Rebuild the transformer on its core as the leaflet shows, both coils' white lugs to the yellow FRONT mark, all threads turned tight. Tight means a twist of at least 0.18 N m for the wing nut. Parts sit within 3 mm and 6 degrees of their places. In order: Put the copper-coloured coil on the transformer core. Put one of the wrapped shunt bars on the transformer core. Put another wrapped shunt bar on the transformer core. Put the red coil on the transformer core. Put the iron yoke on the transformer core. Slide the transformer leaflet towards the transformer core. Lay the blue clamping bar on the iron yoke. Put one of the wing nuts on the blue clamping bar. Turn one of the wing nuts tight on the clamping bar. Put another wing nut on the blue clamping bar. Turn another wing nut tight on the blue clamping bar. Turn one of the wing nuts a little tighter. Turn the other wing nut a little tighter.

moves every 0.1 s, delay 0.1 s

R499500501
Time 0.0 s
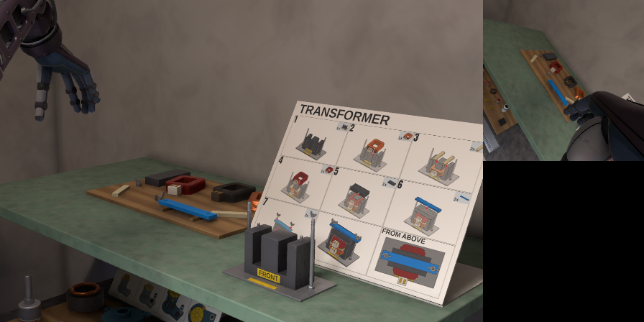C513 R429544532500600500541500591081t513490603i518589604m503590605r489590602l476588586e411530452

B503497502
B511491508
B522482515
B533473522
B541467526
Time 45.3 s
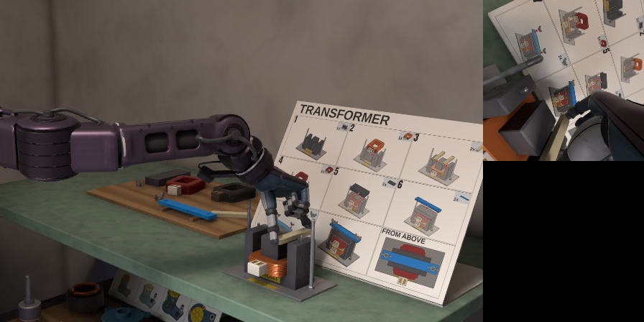C513 R524593527529591471570500572054t512494604i513582606m505538553r491536547l482535543e434552498

R498505500
R499505500t501516503i499484502
R499506500
R499506501
R499505501
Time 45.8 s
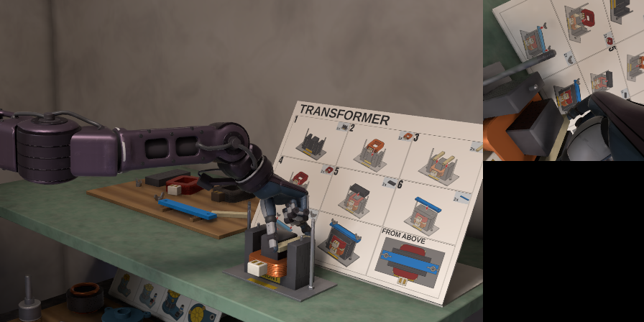C513 R524596527529591471570500572054t513494605i512583605m505538553r491536547l482535543e434553498

R499505501
R498505501
R498505501
R498505500
R499505500
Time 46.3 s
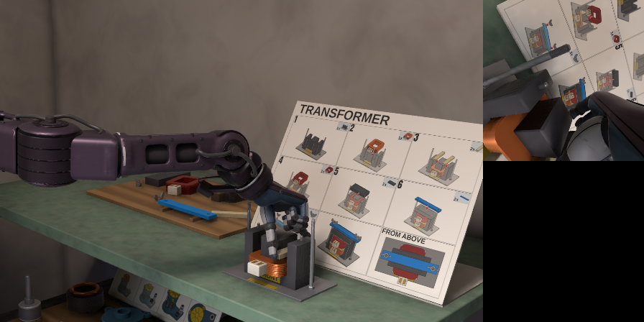C513 R523599527529591471570500572054t513494605i512583605m505538553r491536547l482535543e434554498

R499505501t499515503i502483502
R499503501
hold
hold
Rt500513503i500488502
Rt500505502i500496501
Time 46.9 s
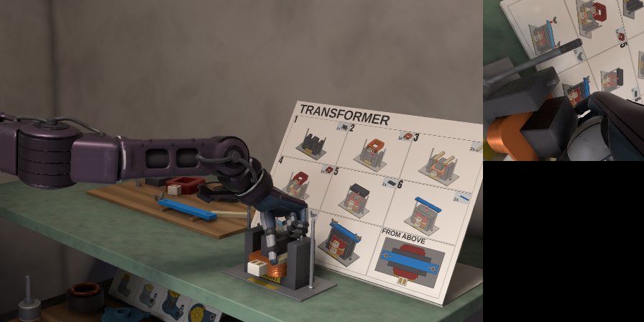C513 R524601527529591471570500572055t512493604i513582606m505538553r491536547l482535543e434555498

Rt500499500i500501500
Rt500498500i500502500
Ri500502500
hold
hold
hold
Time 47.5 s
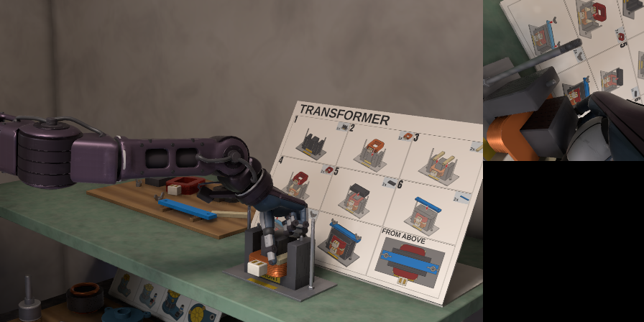C513 R524601527529591471570500572058t513491604i513585605m505538553r491536547l482535543e434555498

Rt500499500i500502499m500499503r500500501l500499502
Ri500503499m500499506r500499503l500499503
Rt500499500m500499506r501497504l501498503
Rt500499500m500500505r500499505l501499504
Rm500500504l500500503
Rr500501503l500500503
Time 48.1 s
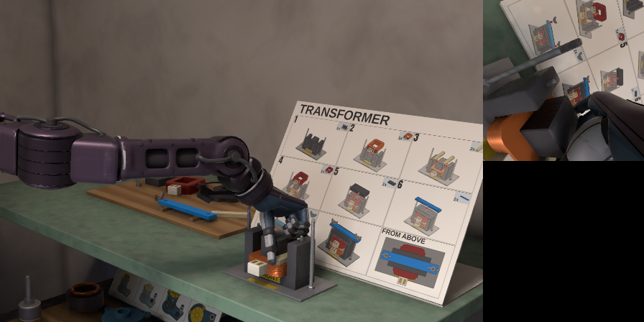C513 R524601527529591471570500572060t512490603i513589604m505537560r492533551l482533546e434555498

Rr500500502
hold
Rr500500501l500500501
Rr500500501
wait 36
R499490501
R499478501
R498463501
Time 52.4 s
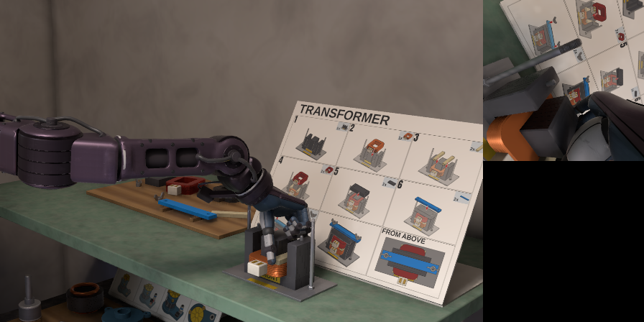C513 R524600527529591471570500572061t512490603i513589604m505537562r492534555l482533550e434555498

R497454501500501499500
R493447505500503498500
R486450512501506497500
R475465522502510495500
R467482531503514493500
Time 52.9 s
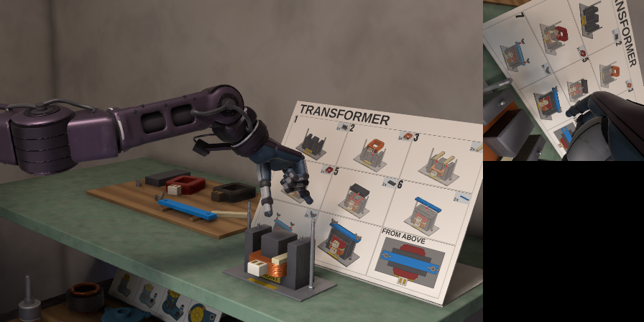C513 R521579529531591470572498569061t512490603i513589604m505537562r492534555l482533550e433548496

R464495539504517492500e496500492
R465499544505518493500e502500502
R469500549507518495500e510500515
R473501552508517498500e518499525
R479503552508516500500
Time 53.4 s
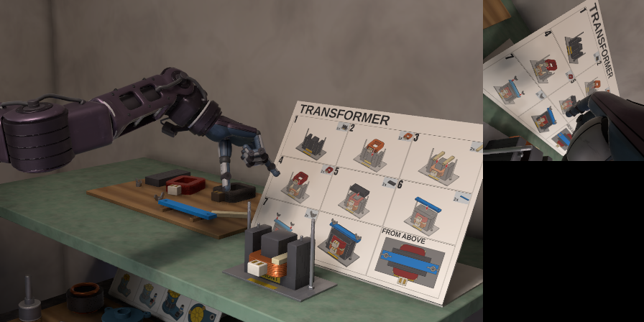C513 R505575547533589468587485547061t512490603i513589604m505537562r492534555l482533550e432548495

R482505553508515502500e520479538
R486509553507515503500e517455545
R489510553506515503500e514450552
R493514552505515504500e512466560
R495519553505514506500e510482565
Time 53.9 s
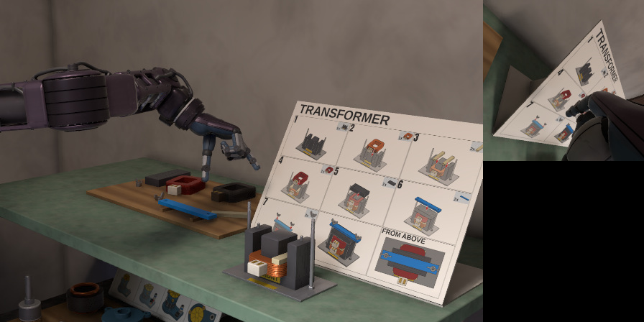C513 R497578573523593472596483521061t512490603i513589604m505537562r492534555l482533550e441535516

R498521555504513507500e506488571
R499521555502512507500e500491574
R501520554501512507500e494499576
R502519553501512506500e489509577
R502518547501510505500e487521567
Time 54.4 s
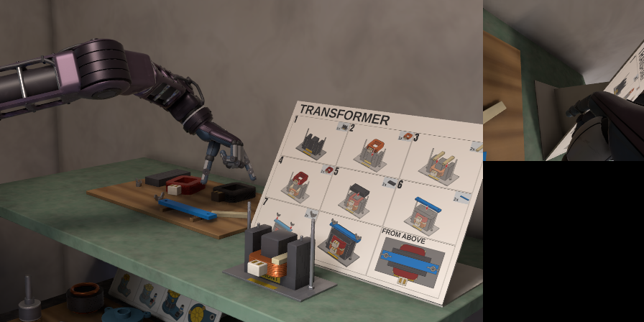C513 R496588599506596473600494498061t512490603i513589604m505537562r492534555l482533550e443529551

R502517537500507504500e486528552
R501517522500504502500e490525533
R500516509
R499511502
R499505500500500500500
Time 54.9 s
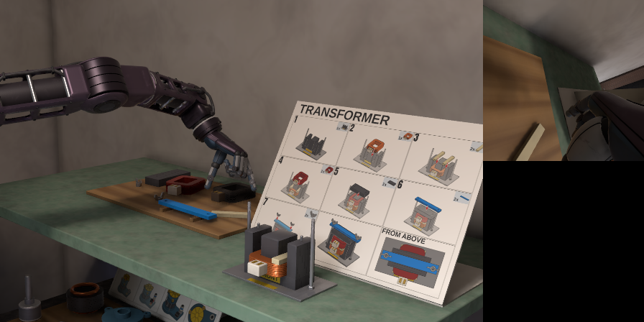C513 R497597614497596474599500486061t512490603i513589604m505537562r492534555l482533550e437539573

hold
hold
hold
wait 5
R498500500
R498506500
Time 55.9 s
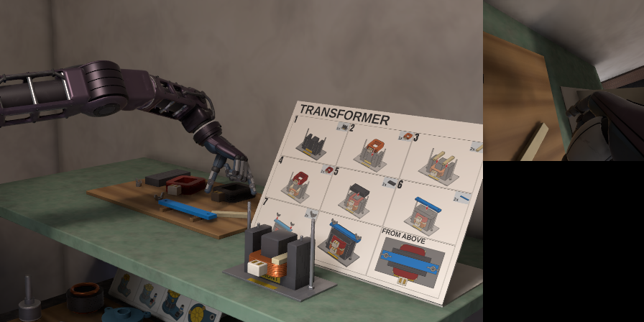C513 R497598614497596474599500486061t512490603i513589604m505537562r492534555l482533550e437540574

R497514499501500500500
R497520499
R497522499
R498519500
R498514500
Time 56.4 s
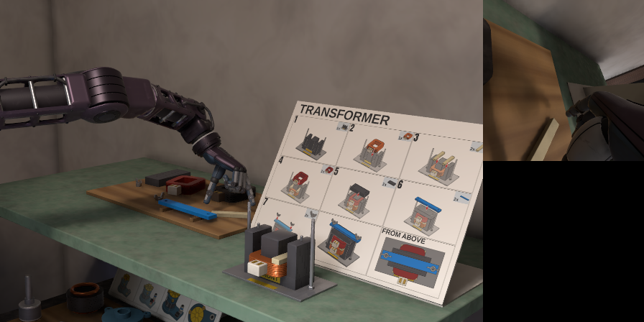C513 R496606614496597475599500486061t512490603i513589604m505537562r492534555l482533550e438544573

R499509500
R499506500
R499504500
hold
hold
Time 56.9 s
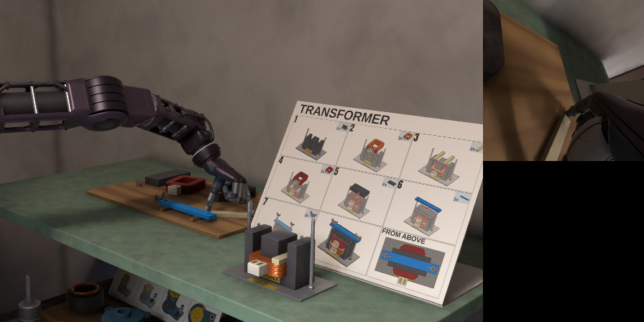C513 R496611614496597475599500486061t512490603i513589604m505537562r492534555l482533550e437547574

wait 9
Rt500509501i499491501
hold
Rt500508501i500492501
Rt500506502i500494502
Rt501511502i501488502m500500498r500500498l501500498
Rt501518502i501482502m500500497
R498499501t500518502r500500497
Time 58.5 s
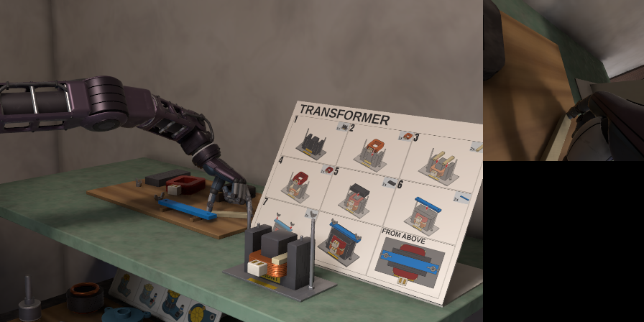C513 R496611614496597475599500486054t512494604i512583605m505537562r492534555l482533550e437547574

R498497501t500518502i501482502m500500497l501500498
R499494501r500500498
R499490500m500500497r500500498l500500498
R499485500
R498479500m500500498r500500498l500500498
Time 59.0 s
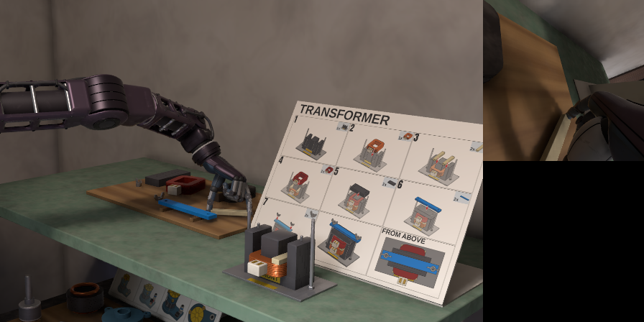C513 R496609614496597475599500486053t512495604i513582605m505537557r492534551l483533547e438546574

R498472498500499500500m500500498r500500498e501478494
R497464491500496500500
R496460480500492500500m500500498r500501498l500501499
R494465467500486500500
R492473457500482500500
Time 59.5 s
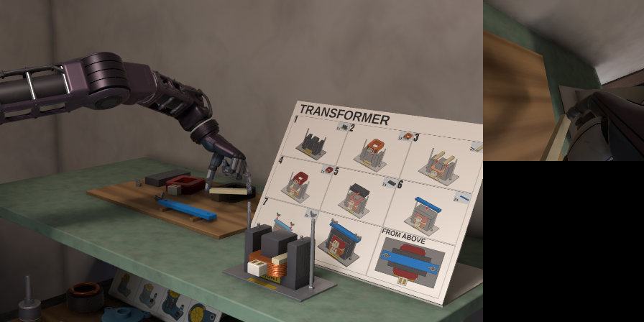C513 R495595611498597475600500491053t512495604i513582605m505537554r492534549l482533544e440534566

R492479452500480500500
R492480451500480501500t501518502m500501499r500501499l500501499
R494480451499480501500e494486432
R496480450499480500500e490494432
R498479448500480500500e487505430
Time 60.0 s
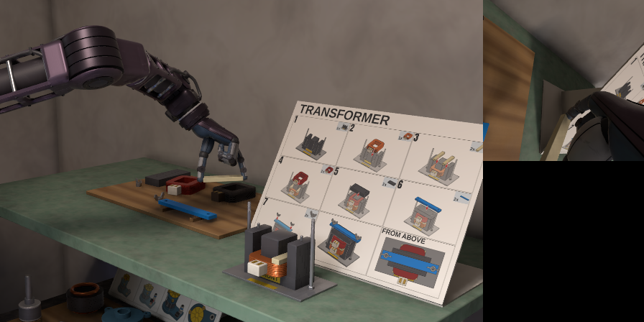C513 R493584588506597475597500523053t513495604i513582605m505538553r492535547l482535543e441523533

R501480448500481501500e484515433
R505482446500481501500e482521438
R509486446500481500500
R516491445500482500500
R521497448499484500500
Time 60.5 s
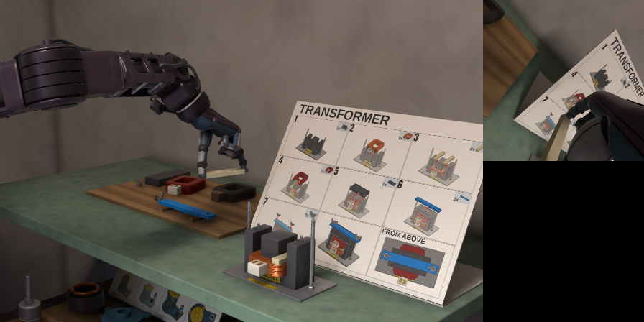C513 R495575563514597479584500554053t513495604i513582605m505538552r492536547l482535543e434529502

R528499451499486500500
R532504457499489500500
R533514465500492499500
R526524476500495499500
R515530487
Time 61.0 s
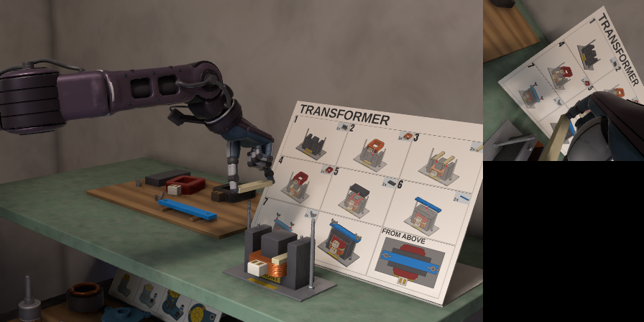C513 R509577540518597483571500571053t513495604i513582605m505538552r492536547l482535543e430535494

R505529496e503506503
R499524500
R498516501
hold
R499502501
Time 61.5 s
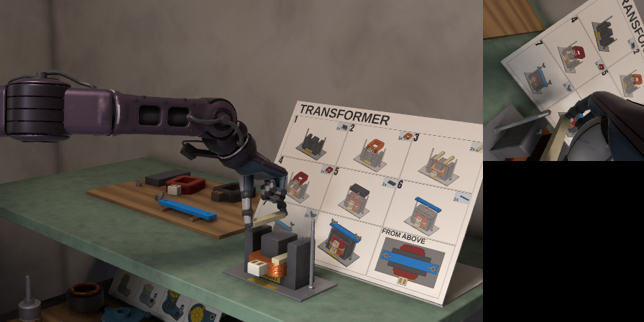C513 R513590537518597483569500572053t513495604i513582605m505538552r492536547l482535543e432539496

hold
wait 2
R498501501499500500500
R498503502498501499500
R499505502498501499500
R499505501
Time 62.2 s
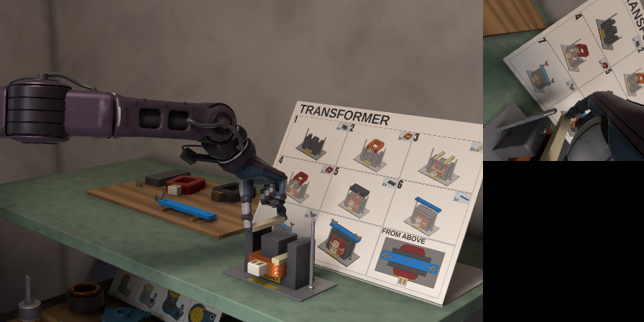C513 R513591537519596482570500572053t513495604i513582605m505538552r492536547l482535543e432539496

R499505500
R498505500
R498506501
R499506501
R499505501
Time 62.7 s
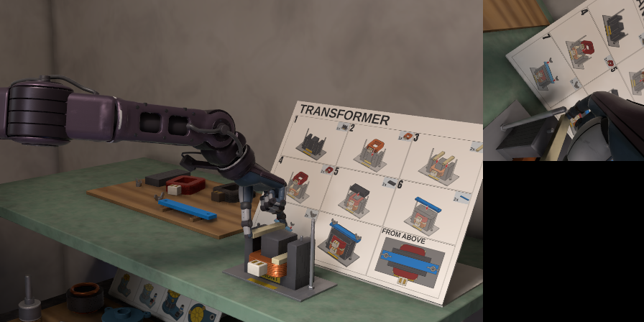C513 R513594537519596481570500571053t513495604i513582605m505538552r492536547l482535543e432540496

R499505500
R498505501
R499505500
R499505501
R499505501
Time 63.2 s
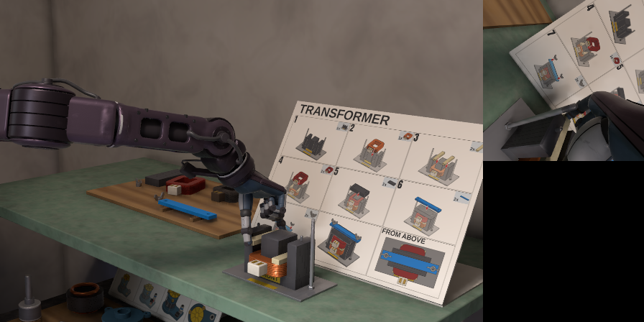C513 R513597537519596481570500571053t513495604i513582605m505538552r492536547l482535543e433541496

R499505501
R499506500
R498506500
R498505501
R498503501
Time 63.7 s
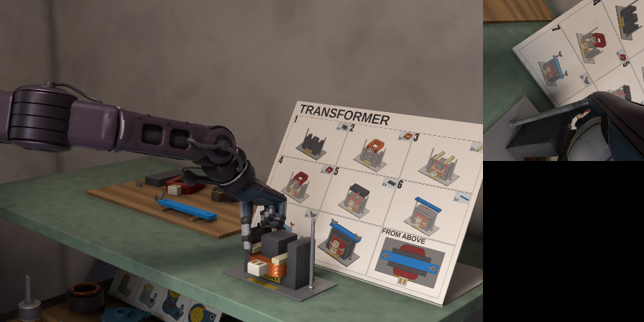C513 R513600537519596481570500571053t513495604i513582605m505538552r492536547l482535543e433542497

R499501501
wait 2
Rt501511502i500490502
Rt500502500i500498500
Rt500498500i500501500
Rt500496499i500503499
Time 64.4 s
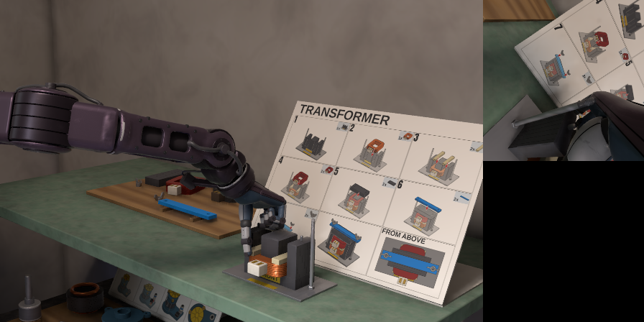C513 R513601537519596481570500571055t513494604i513584605m505538552r492536547l482535543e433542497

Rt500496499i500506499m500500502r500500501l500500501
Rt500497499m500499505r500498503l500499503
Rm500500505r500499505
Ri500499500m500500505r500499503l501499504
Ri500499500m500500505r500500502l500500503
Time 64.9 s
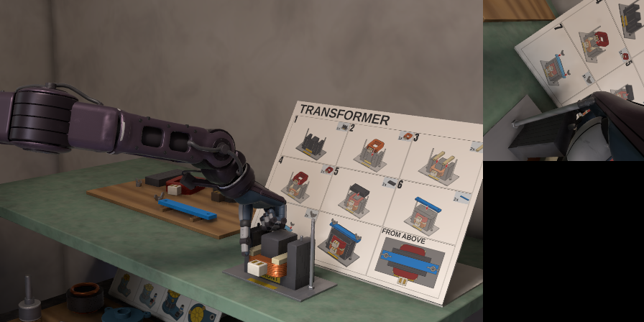C513 R513601537519596481570500571062t513489603i513590603m505537557r492534551l482534546e433542497

Rm500499504r500500502
Rl500500501
Rr500500502l500500501
Rr500500502l501499502
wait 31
R499492501
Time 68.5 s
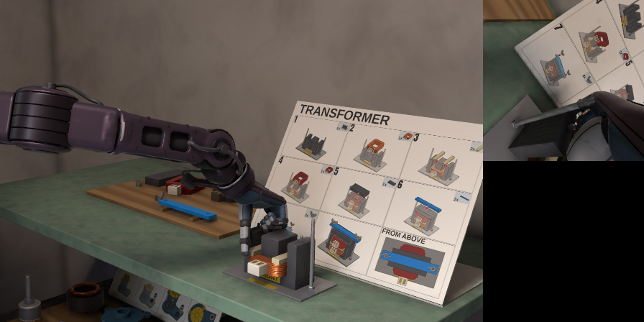C513 R513601537519596481570500571061t513489603i513589603m505537562r492534555l482533550e433542497

R499483501
R499472501
R499465500
R499459500e498487499
R499458500e498486500
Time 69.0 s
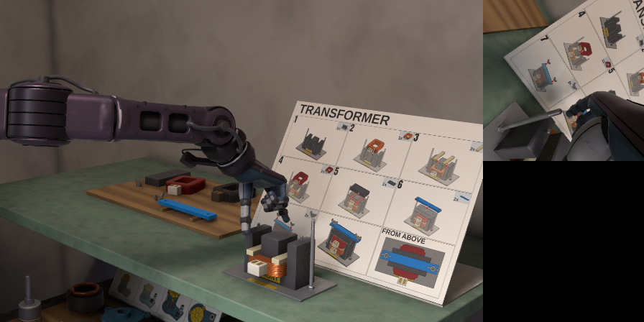C513 R513591537519596481570500571061t513489603i513589603m505537562r492534555l482533550e432540496

R499464501e500488502
R499473501e500491502
R499485501
hold
hold
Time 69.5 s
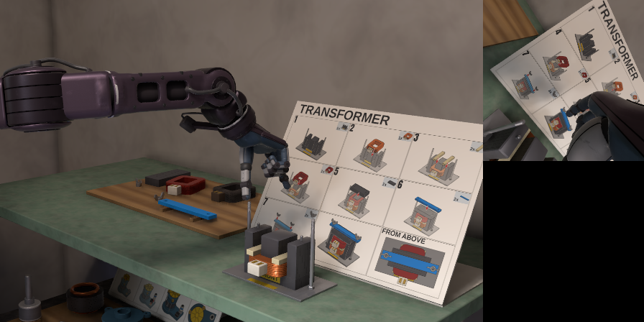C513 R513577537519596481570500571061t513489603i513589603m505537562r492534555l482533550e431535496

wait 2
Rt500499500i500502500m500500502
Rt500494498i501508497m499504513r500499505l500500501
Rt498487493i503514492m498526531r498508526l500500515
Rt499484489i504516489m498551531r496540541l497519535
Rt500487490i503511492m499562516r496569528l493556530
Rt501492492i502508493m500550497r498562508l489568505
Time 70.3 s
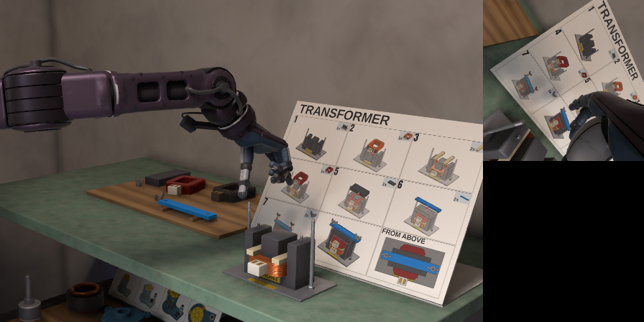C513 R513577537519596481570500571081t511476597i516602597m504560593r490543584l482534569e432535496

Rr502536493l492551484
Rr502516492l499522484
Rt501500500i500499501m500501500r501506497l503505495
R497496505500500499500t500504504i500495504m500496504r500497503l503498502
R494492512501500497500r500496504l502497504
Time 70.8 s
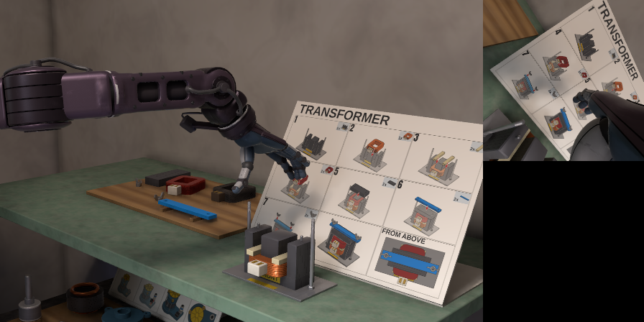C513 R513577537519596481570500571081t513469589i517610590m503610591r490609589l474604572e432535496

R489491525502500493500t500504504i500495504m500496504r500495504
R484495539503499489500t500503502i500496503m500496503l501498502
R480500549504499486500t500503502r500499501
R478503555506498485500t500501500i501500500m500499500
R477507557508498486500t500502501i500497502m500498501
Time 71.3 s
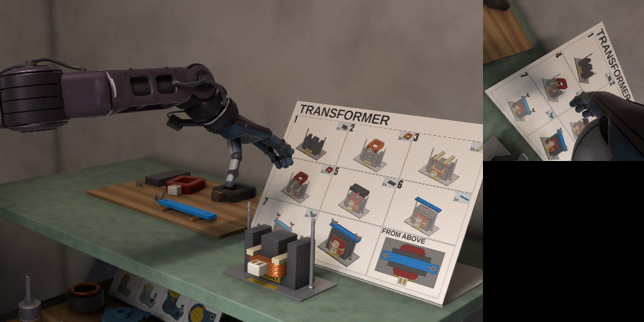C513 R508575551532593484569489571081t513474594i517602596m503603597r490603594l476600576e431535495

R477510558509497487500i500500501m500500501e509504512
R477514556509497490500t500502501i500498500m500499500
R478516555509497493500t500507504i500496502m500497501
R479520554509497496500t500500501i500501499m500501500
R481521553508497499500t500498499m500501500
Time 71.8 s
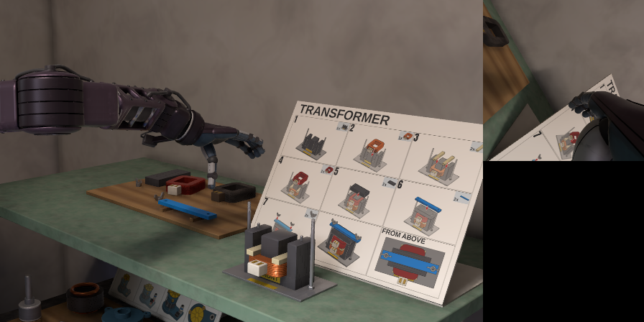C513 R498580578550587498562466571081t513478596i518600597m503601597r490603594l476599576e435537502

R481522553507497501500e516510534
R481520554507497503500
R480517555507497504500
R480513555507497505500
R480509555506497506500e509508544
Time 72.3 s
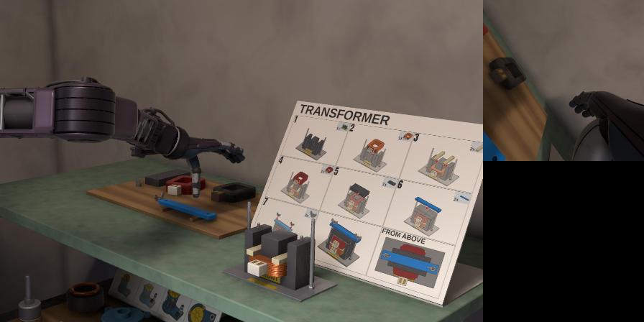C513 R489590605547587511560459569081t513476595i518602596m503602597r490603594l476599576e443543519

R480506556504497507500e506501545
R480503557501497510500
R480501558499498513500
R481498558496498515500
R481498559494498516500e490487563
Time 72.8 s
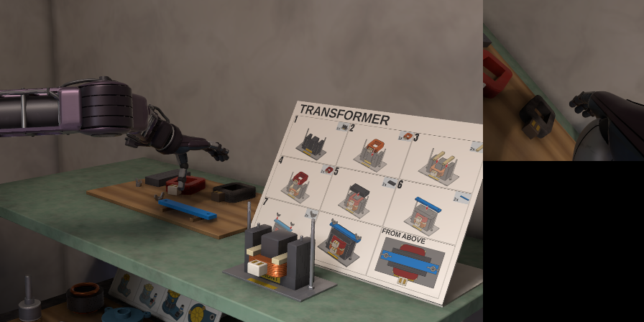C513 R479594632533593517563465570081t513476595i518602596m503602597r490603594l476599576e445544543

R481498559492499515500
R481498559491499515500
R482500553492499514500
R485501544493499511500
R489505529495500507500
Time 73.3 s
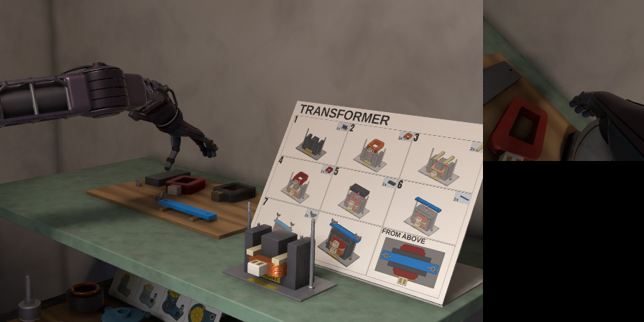C513 R470594660507600505567492574081t513476595i518602596m503602597r490603594l476599576e437542575

R493510516497500504500
R497509506
R499505502
hold
hold
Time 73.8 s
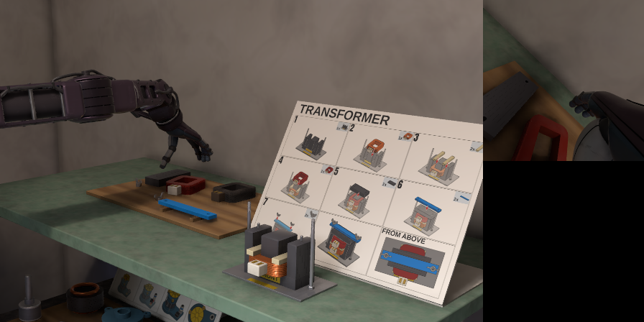C513 R466597668499600500567501574081t513476595i518602596m503602597r490603594l476599576e429547587

hold
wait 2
R500500499
hold
hold
R499499500
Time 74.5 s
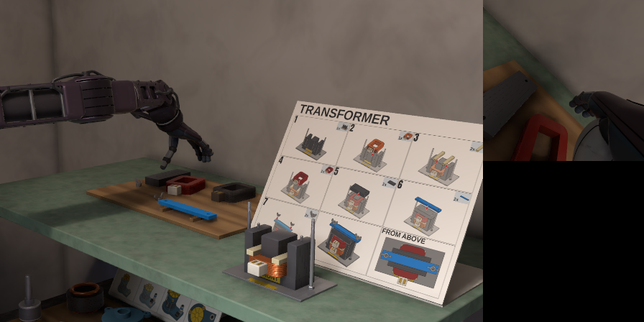C513 R467597668500600500567500574081t513476595i518602596m503602597r490603594l476599576e429547587

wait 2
R498504500
R498511499
R498518499
R498521499e500522499
R498520500500499500500e498524500
